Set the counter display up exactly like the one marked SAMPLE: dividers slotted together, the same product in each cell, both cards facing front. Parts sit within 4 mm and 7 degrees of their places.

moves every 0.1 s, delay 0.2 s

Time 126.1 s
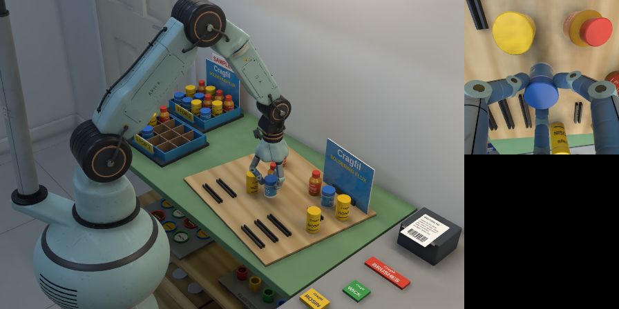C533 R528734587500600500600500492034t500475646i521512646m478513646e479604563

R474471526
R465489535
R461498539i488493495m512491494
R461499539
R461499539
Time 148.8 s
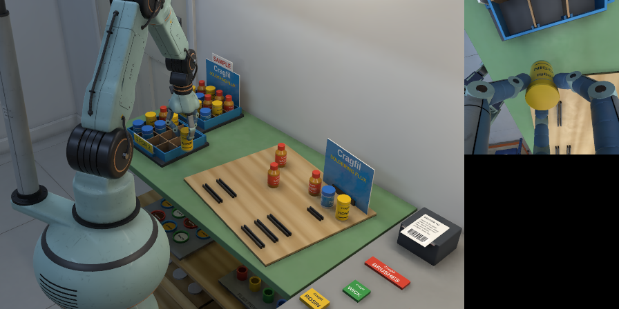C533 R460726640501600499600499492032t500477646i521512646m478512646e442599585

R460502534
R461504533
R470507526501500501500
R480510518
R490507509
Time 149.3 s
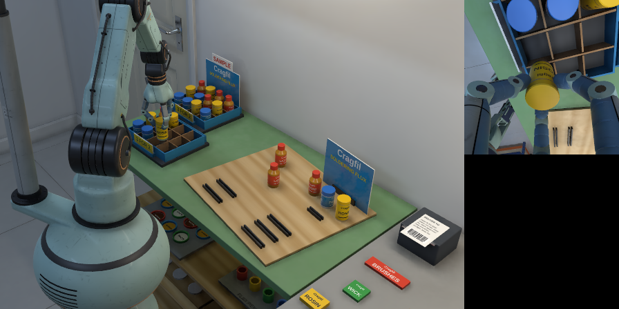C533 R440728657501600499600499492032t500477646i521512646m478512646e433606595

hold
hold
hold
R500509499
R500518498501499499500i488493495m514492494
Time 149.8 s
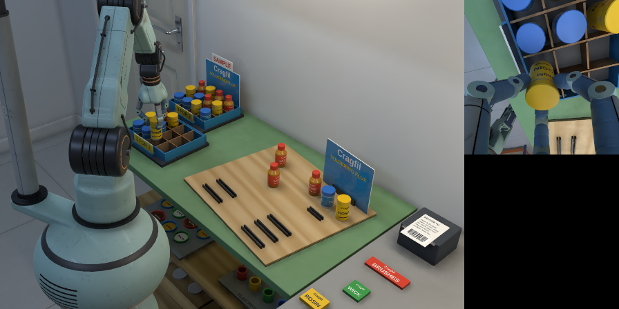C533 R438730660500600500600500492032t500477646i521512646m478512646e432608597

R500522499
R500521499500500500500
R500516500
R500511500t500508497i491495496m510494496
R500505500t500503499i497498499m504498499
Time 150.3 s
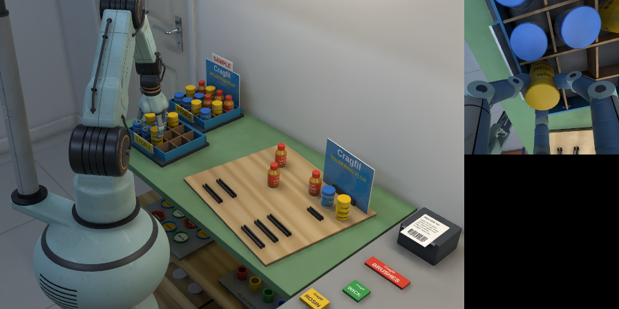C533 R438740659501600500600499493032t500477646i521512646m478513646e432613601

Rt500499500i501501500m499500500
Rt500497500i502502500m497501500
Rt500495500i504502500m496502500
Rt500492500i506503500m494503500
Rt500495500i504502500m497502500
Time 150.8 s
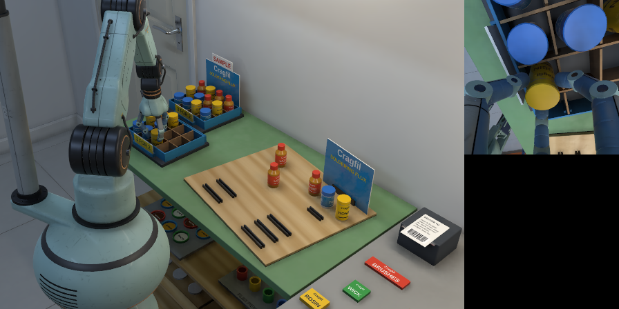C533 R438742659501600501600499493039t500473647i524514646m476514646e433613602

hold
hold
hold
R500492500
R501482500t500505500i496498500m504497500
R508475498
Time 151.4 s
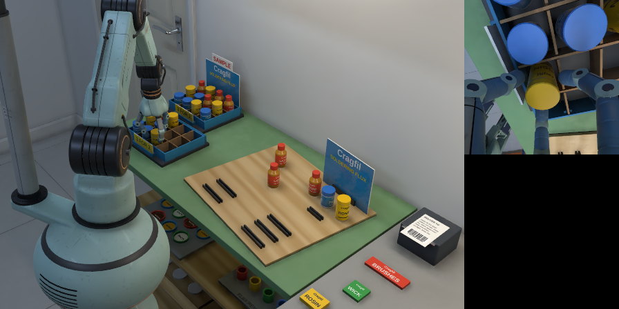C533 R438741659501600501600499493047t500468647i528516646m473516647e433613601

R518473496i496498500
R533476493t500503499i497498499m504498499
R547482490t500506498i492496497m508496497
R553488489t500500501i499500500m500501500
R554493489t500498501m498501501
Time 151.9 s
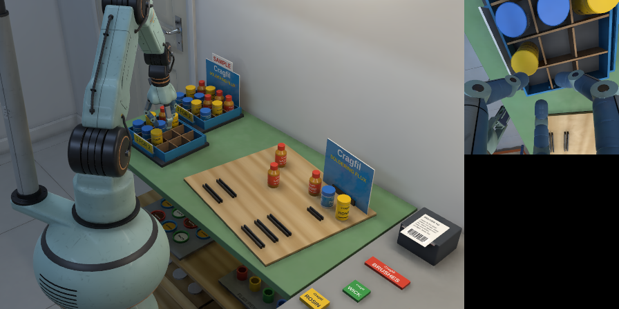C533 R452728656500600501600500493033t500475646i522512645m479512646e439605594

R554496489499500499500i503502502
R554498489
R555500488
R554500489
R553500488
